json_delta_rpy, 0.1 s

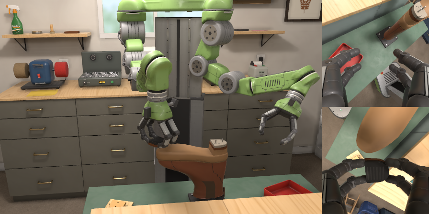R 599 42 261, 0 1 -100, 52 86 0, 33, tips 18 -24 131, 18 25 131, -18 26 131, -18 -24 130. L 396 423 236, 43 -44 -78, -33 -89 32, 66, tips 18 43 147, 18 -38 147, -18 -38 147, -18 38 147. Base. Camera 1439 236 649, -93 -20 -29, -21 98 -1

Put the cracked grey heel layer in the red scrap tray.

{"right": {"position": {"x": 4.2, "y": -14.2, "z": -9.9}, "rotation": {"roll": 0.1, "pitch": 0.1, "yaw": -4.3}, "grip": 0.15}, "left": {"position": {"x": 7.0, "y": -6.5, "z": 2.3}, "rotation": {"roll": -0.4, "pitch": -1.7, "yaw": -3.2}, "grip": 0.47, "thumb": {"thumb_x": 0.0, "thumb_y": -4.5, "thumb_z": -1.2}, "index": {"index_x": 0.0, "index_y": 6.7, "index_z": -1.3}, "middle": {"middle_x": 0.0, "middle_y": 6.7, "middle_z": -1.3}, "ring": {"ring_x": 0.0, "ring_y": -6.7, "ring_z": -1.3}}}
